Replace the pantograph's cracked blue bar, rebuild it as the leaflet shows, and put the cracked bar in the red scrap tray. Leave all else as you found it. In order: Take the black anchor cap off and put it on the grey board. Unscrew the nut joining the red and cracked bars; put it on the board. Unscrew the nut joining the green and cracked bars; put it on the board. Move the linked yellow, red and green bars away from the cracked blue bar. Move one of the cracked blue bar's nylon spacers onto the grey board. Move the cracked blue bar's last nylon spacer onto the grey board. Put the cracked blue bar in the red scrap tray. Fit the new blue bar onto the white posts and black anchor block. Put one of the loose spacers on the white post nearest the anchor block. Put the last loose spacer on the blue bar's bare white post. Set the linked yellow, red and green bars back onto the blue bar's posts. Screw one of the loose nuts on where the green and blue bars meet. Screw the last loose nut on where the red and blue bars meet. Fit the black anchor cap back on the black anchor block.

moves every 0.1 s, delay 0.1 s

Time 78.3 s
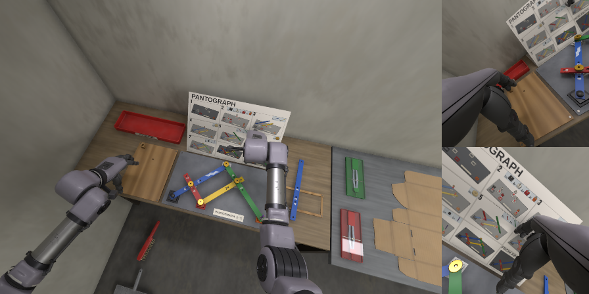C563 R527690346500600500524500597096t515488623i526605624m505606625r484606622l460602603e533634241 L411682313500600500476500403096t515512623i526395624m505394625r484394622l460398603e378627213 E514563

hold
E510502
E534508
E563515
E580519
E574518
E549511
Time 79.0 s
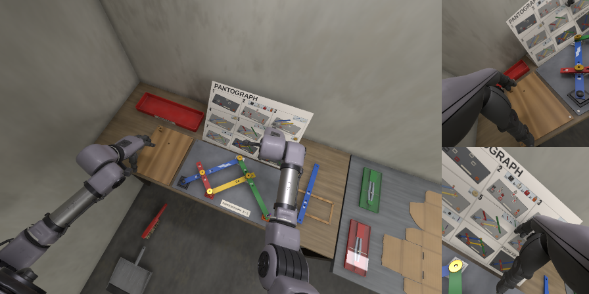C565 R549693342500600500539500592096t515488623i526605624m505606625r484606622l460602603e538638237 L429686328500600500461500408096t515512623i526395624m505394625r484394622l460398603e381631234 E525566

hold
hold
hold
hold
hold
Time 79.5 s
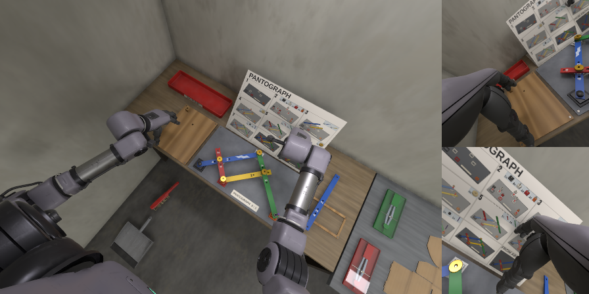C568 R570692328500600500558500581096t515488623i526605624m505606625r484606622l460602603e537637228 L450685340501600500442500418096t515512623i526395624m505394625r484394622l460398603e382630259 E535568

hold
R500499500 L500499500
R500494500e500494500 L500494500e500494500
R500486500e500486500 L500486500e500486500
R500481500e500480500 L500482500e501481499
R500484500e500482500 L500484500e501484499
R500492500e500490500 L500491500e501491499
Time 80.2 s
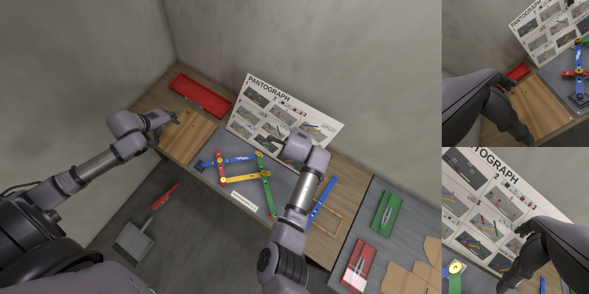C568 R567690330500600500558500582096t515488623i526605624m505606625r484606622l460602603e534636230 L447683341501600500442500418096t515512623i526395624m505394625r484394622l460398603e379628260 E535568

hold
L500500500
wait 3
Lr500505501
Lr502528499l503515506
Lr505559477l510546501
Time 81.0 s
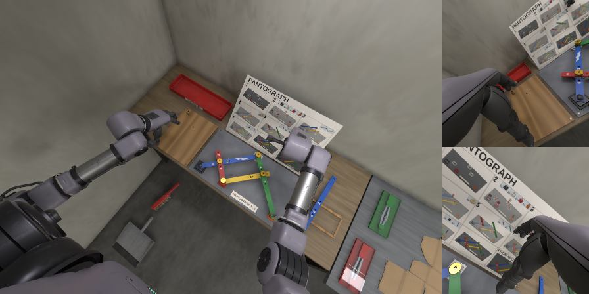C568 R567690329500600500557500582096t515488623i526605624m505606625r484606622l460602603e534634229 L446683340501600500443500418096t515512623i526395624m505394625r484395622l460398603e379627257 E535568

Lr504558451l513562476
Lr502533448l508545453
Lr500507468
Lr500501492
Lr500500497l500500495
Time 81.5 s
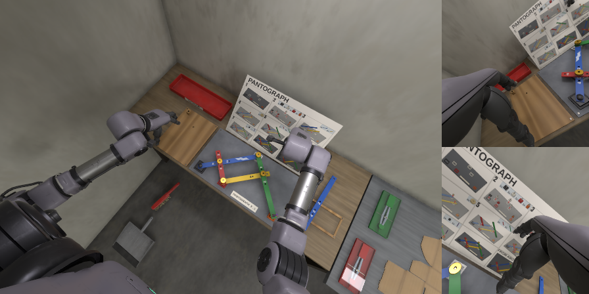C568 R567690329500600500557500582096t515488623i526605624m505606625r484606622l460602603e535634229 L446683340500600500443500418096t515512623i526395624m505394625r489460569l473464567e379627257 E535568

Ll500499496 B497500500
Lr500499498 B486500500
B472500500
B462500499
B464500499
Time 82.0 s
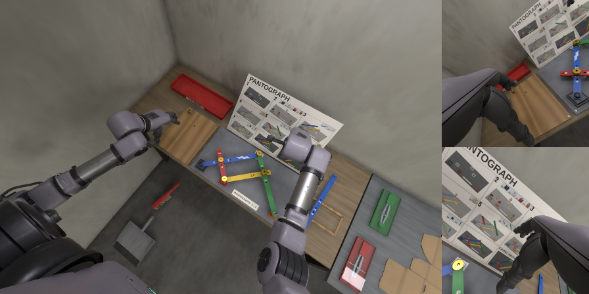C568 R567691324500600500557500582096t515488623i526605624m505606625r484606622l460602603e534636223 L446684334501600500443500418096t515512623i526395624m505394625r489460566l473462560e379629252 E535568

B477500500
hold
hold
hold
hold
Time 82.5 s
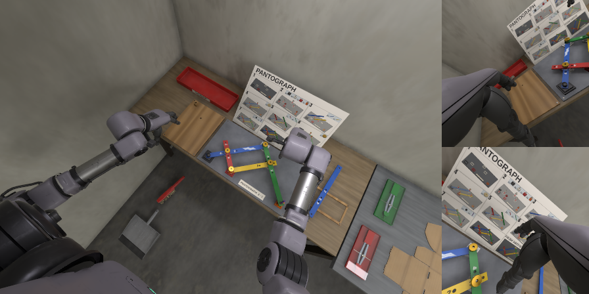C568 R562693331500600500558500582096t515488623i526605624m505606625r484606622l460602603e529638230 L442686342501600500443501418096t515512623i526395624m505394625r489460566l473462560e374631260 E535568

hold
hold
hold
hold
hold
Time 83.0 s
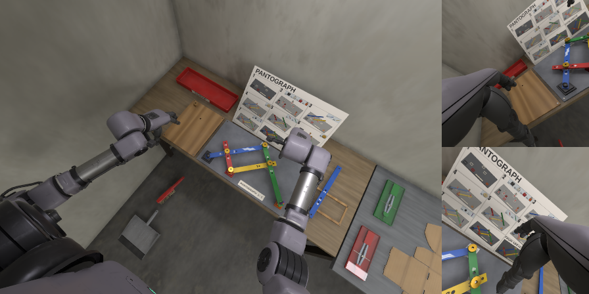C568 R562694330500600500558500582096t515488623i526605624m505606625r484606622l460602603e529638230 L442686341500600500443500418096t515512623i526395624m505394625r489460566l473462560e374631260 E535568

R504501498501501499500
R513504495502504496500
R525507489504508493500
R538509482507512489500
R549508474511514485500
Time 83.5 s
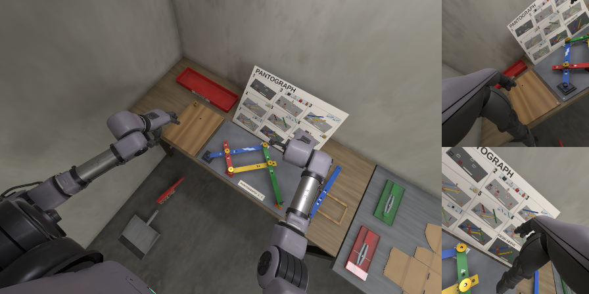C568 R569695327507600504564493577096t515488623i526605624m505606625r484606622l460602603e529640228 L442686341501600500443500418096t515512623i526395624m505394625r489460566l473462560e374631260 E535568

R554505468514513482500
R557500461516512479500
R557494455519509476500
R549486452521503474500
R536480450520495474500
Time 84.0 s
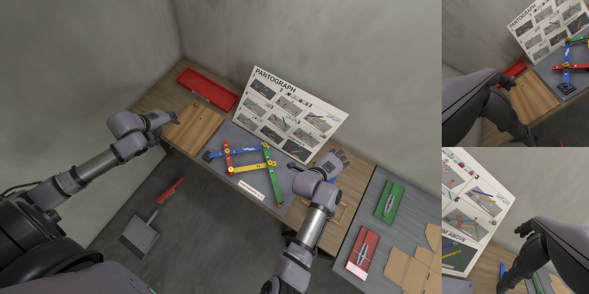C568 R601694307547583529564445554096t515488623i526605624m505606625r484606622l460602603e530651205 L442686341501600500443500418096t515512623i526395624m505394625r489460566l473462560e374631260 E535568

R520477450518486476500
R502478451514478479500
R483482452509471484500e496504432
R466490451502466490500e495498432
R455500449493464496500
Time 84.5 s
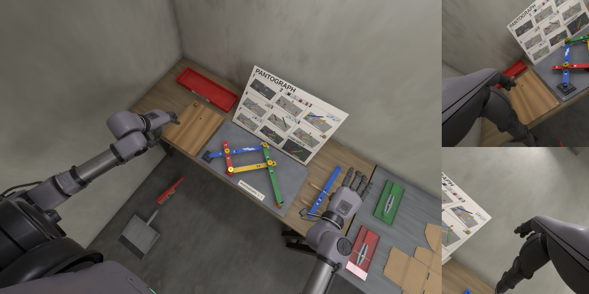C568 R601684286552558563525420554096t515488623i526605624m505606625r484606622l460602603e530655178 L442686341501600500443500418096t515512623i526395624m505394625r489460566l473462560e374631260 E535568

R449509445485465501500
R448516440478468505500
R451520433472472507500
R458520430469478508500
R467516431468485507500
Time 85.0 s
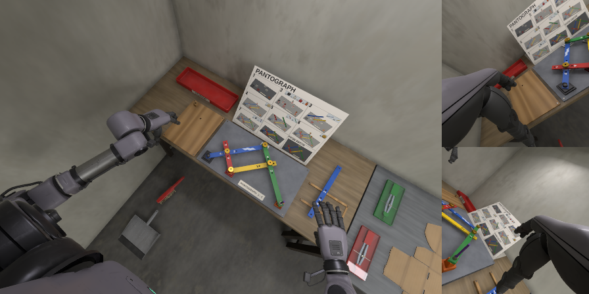C568 R575691255512581557490444582096t515488623i526605624m505606625r484606622l460602603e528648146 L442686341501600500443500418096t515512623i526395624m505394625r489460566l473462560e374631260 E535568

R475512434469490506500
R482508439471495504500
R488504447474498503500
R492500459480500501500
R495498470485500500500
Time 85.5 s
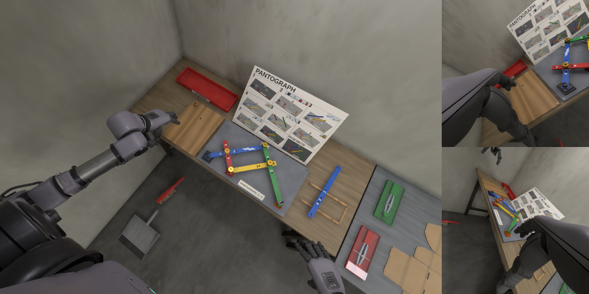C568 R564696223500599512482489598096t515488623i526605624m505606625r484606622l460602603e530637127 L442686341501600500443500418096t515512623i526395624m505394625r489460566l473462560e374631260 E535568

R498498481491500500500
R499499491495500500500
hold
hold
hold
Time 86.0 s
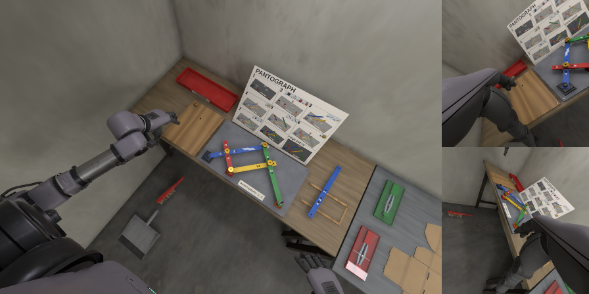C568 R563696215500600500483500598096t515488623i526605624m505606625r484606622l460602603e531633122 L442686341500600500443500418096t515512623i526395624m505394625r489460566l473462560e374631260 E535568

L506502491t500499500i500501500m500501500
L512505480t500496501i500504501m500504500
L520510466t500493501i499507501m500508500
L525512457t500491501i499509501m500510500
L529513452t500490500i499510500m500510500
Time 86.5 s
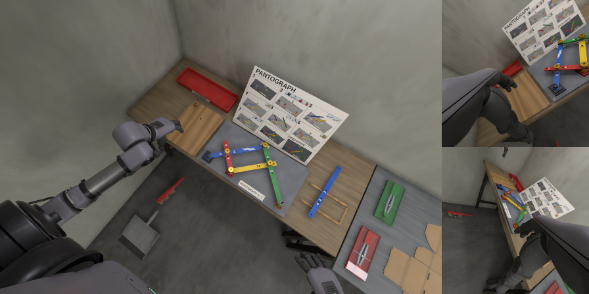C568 R563696216500600500483500598096t515488623i526605624m505606625r484606622l460602603e531633123 L447689332500600500443500418091t515507624i525401626m505400625r489460566l473462560e380637251 E535568

L530513450t500490500i499510500m500510500
L530513451t500489500i499510500m500511500
L528513454t500489500i499510500m500511500
L522510464t500489500i499510500m500511500
L515506475t500489500i499510500m500511500
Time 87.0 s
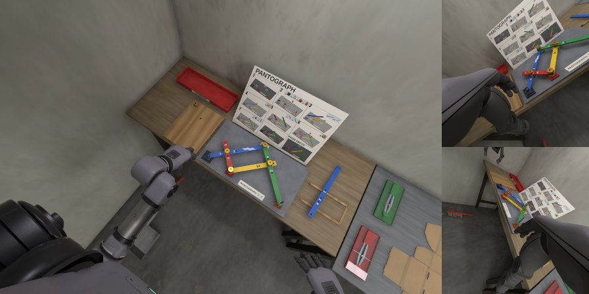C568 R563695215500600500483500598096t515488623i526605624m505606625r484606622l460602603e530633123 L462696307500600500443500418058t515490624i524417626m505417625r489460566l473462560e409648218 E535568

L507503487t500490500m500510500
Lt500497500i500505500m500505500
Lt500498500i500504500m500503500
L500500501t500501500i500502500m500501500
Lt500491499i500506499m500505499r500500499l500500499
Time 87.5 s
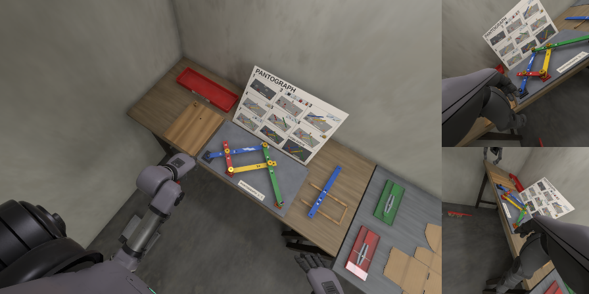C568 R563696216500600500483500598096t515488623i526605624m505606625r484606622l460602603e531633123 L465697302500600500443500418038t515481624i523428626m505428625r489460566l473462560e418647209 E535568

Lt500499500i500501500m500501500r500500501l500501500
Rt505503501i500502499 Lt500498500i500501500m500501500r500500501l500501500
Rt534524502i501513494m500508499r500503499 Lt501489498i500505499m500504499r500500498l500500499
Rt557554489i503523488m500522495r499512496l499504497 Lt502478494i499511497m500510497l500500497
Rt552579469i504533476m500535486r498525488l498508495 Lt502475492i499512497m500511496r500500497
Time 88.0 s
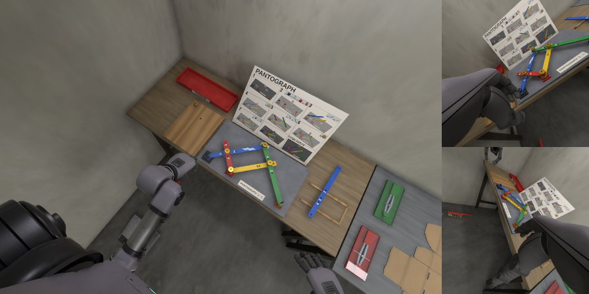C568 R563696215500600500483500598096t537501625i527612622m505611625r484608621l460602603e531633123 L465697303500600500443500418024t516471623i522433625m505433624r489460565l473463559e418647209 E535568

Rt514587454m500531484r497527484l497515488 Lr500500497l500500497
Rt484565462i502515486m500519487r498519487l496517485 Lt500493498i500502499r500500497
Rm500510491r499510492l498511490 Lt500499500m500501500r500500497l500500498
Rt486511496i500501499m500504496 Lm500499500r500500497l500499498
Rt495498506i500497503m500478514r501492506l500499500 Lr500499497l500499498
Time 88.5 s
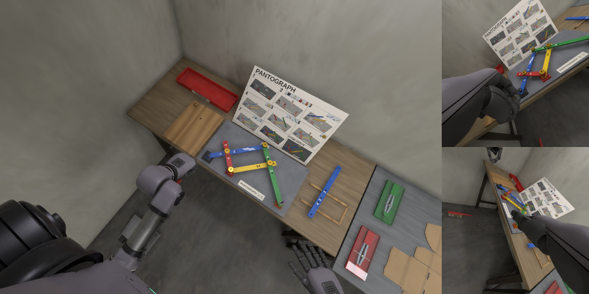C568 R563696216500600500483500598028t560601576i530639602m505649606r481639604l456620589e531633123 L465697303500600500443500418000t517452617i522441622m505442621r489460560l473463555e418647209 E535568

Rt493489513i498487511m500420515r505446518l505477515 Lr500499497l500499498
Rt485483516i498482513m500395475r508405493l514435509 Ll500499498
Rt476483513i498478513m500423441r507414452l516421475 Lr500499498
Rt481489506i499486506m500471447r503456440l511445453 Lr500499499l500499499
Rt489490501r500492462 Lr500499499l500499499
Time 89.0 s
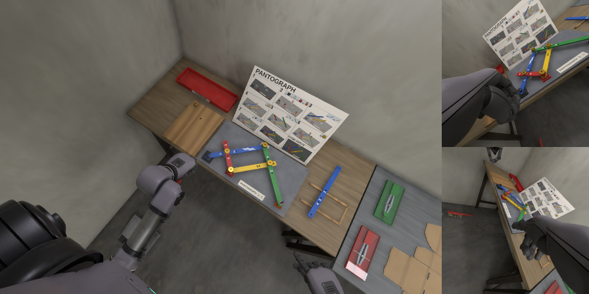C568 R563696215500600500483500598000t540588596i527614621m505540576r489538583l473541584e531633123 L465697303500600500443500418000t517452617i522441622m505441621r488458556l473461552e418647209 E535568

Rt497490498i499494502m500500494l500499485 Lr500499499l500499499
Rt497490494i500501500r500500496l500500495
Rt498492498i500501500l500501496 Lt498520507i501493503m500493504r500502507l500502506
Rt499497500i500501499 Lt498524507i501489503m500489504
Lt498522505i501489502m500489503
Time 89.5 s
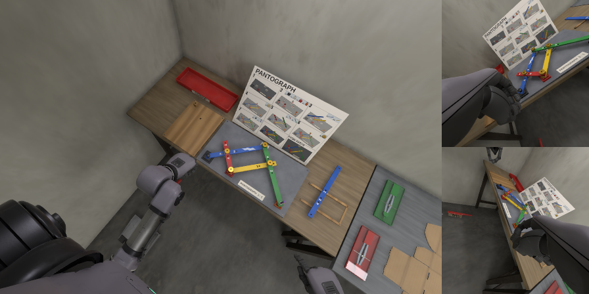C568 R563696215500600500483500598000t533579595i526610622m505540564r489537559l473536555e531633123 L465697303500600500443500418010t516462622i522437624m505437623r488459559l473462554e418647209 E535568

Lm500494501r500500505l500500504 B504504506
B513513521
Ll500500502 B524526540
B531534552
B532535553
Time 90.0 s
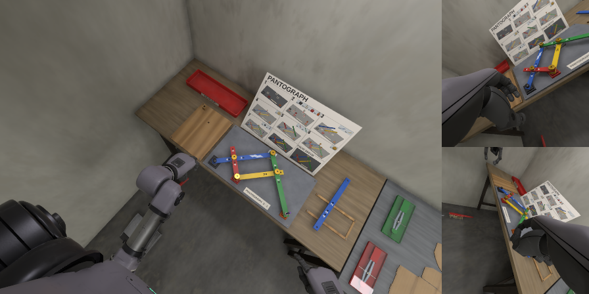C568 R568694220500600500481500598000t533578595i526610621m505540564r489537559l473536554e536631123 L468695305500600500444500417034t515478624i523429625m505429625r489460566l473462559e424645210 E535568

B526528544
B516517527
hold
R501500496
hold
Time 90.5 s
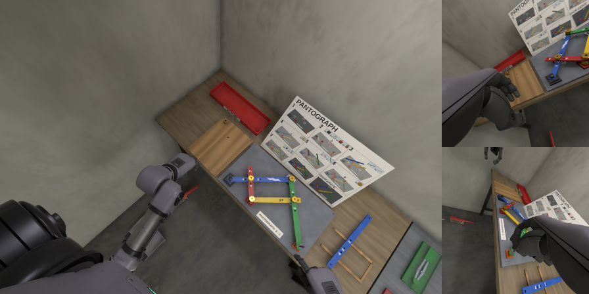C568 R568693213500600500483500599000t533578595i526610621m505540564r489537559l473536554e536631121 L470694301500600500443500418035t514478624i523429625m505429625r489460566l473462559e423644208 E535568

hold
hold
hold
hold
L500500500
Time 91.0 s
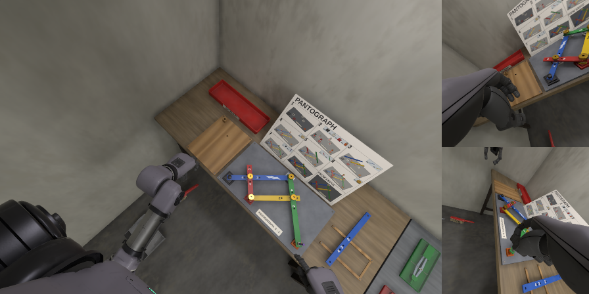C568 R570690216500600500483500598000t533578595i526610621m505540564r489537559l473536554e538628123 L471691303500600500443500418035t514478624i523429625m505429625r489460566l473462559e425642210 E535568

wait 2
R498502510501498501500 L509504501500506500500
R496505523503496502500 L519508502500513500500
R494507540505493503500 L532512504500522500500
R492509549506491504500 L540516503500528500500
R491510557507489505500 L547519503500532500500
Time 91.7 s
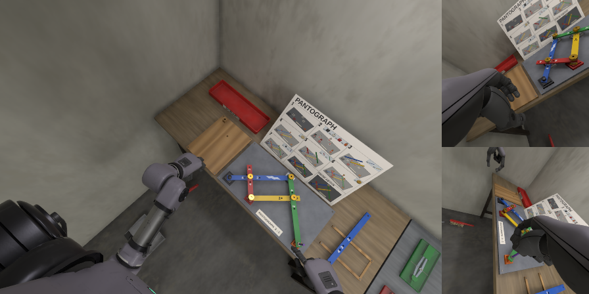C568 R568692224498600503478496597000t533578595i526610621m505540564r489537559l473536554e534636133 L478694304500600500430500429035t514478624i523429625m505429625r489460566l473462559e429644214 E535568

R491510558507489505500 L548519504500533499500
R491510558507489504500 L548519504499534499500
R490511558508489504500 L546520504499533500500
R490511557508490504500 L539522504500528500500
R491511557508490504500 L532525502500522499500
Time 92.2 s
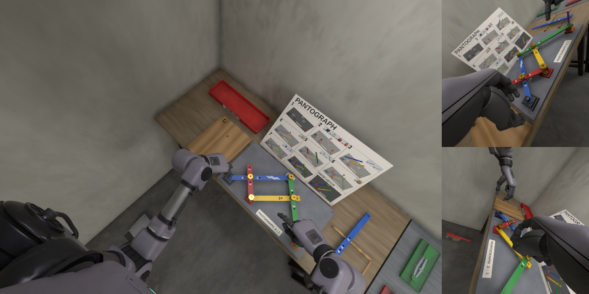C568 R563698254488598514460482590000t533578595i526610621m505540564r489537559l473536554e529649166 L502704305499600500402499478035t514478624i523429625m505429625r489460566l473462559e444648230 E535568

R490510557508490504500 L519526500500513499500
R490511556508490503500 L508524500500506500500
R487515554508490502500 L502516499
R485519550508491502500 L500507501
R479527538507494502500 L500501501500500499500
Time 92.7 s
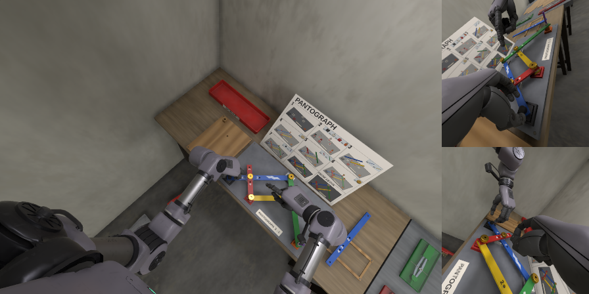C568 R557704284479594525446467577000t533578595i526610621m505540564r489537559l473536554e533648195 L511716306499600500400499500035t514478624i523428625m505429625r489460566l473462559e451649240 E535568

R475533525505496501500
R475532512
R482523504
R491513500500500500500
hold
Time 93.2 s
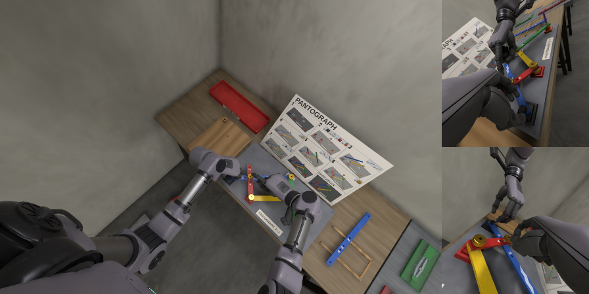C568 R545720295475592530441461571000t533578595i526610621m505540564r489537559l473536554e533647207 L510719304500600500400500500035t514478624i523428625m505429625r489460566l473462559e449651238 E535568

hold
hold
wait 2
L500501500
L501503500
L502505501
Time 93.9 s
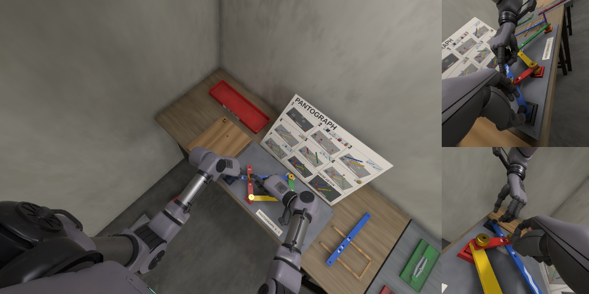C568 R545719296475592530441461571000t533578595i526610621m505540564r489537559l473536554e535644209 L511717306500600500400500500035t514478624i523428625m505429625r489460566l473462559e451649240 E535568

L502506501
L501506500
L500506500
L500506500
L500506500
